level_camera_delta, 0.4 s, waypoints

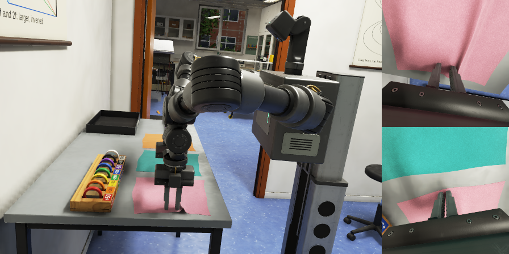R -38 449 1031, 0 100 0, 100 0 10, 6. L -17 449 817, 0 100 0, 100 0 10, 20. Base. Camera 464, 2 25 97, 100 -9 0

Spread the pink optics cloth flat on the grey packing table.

R500498500500500500540 L500499501500500500528 B500500500
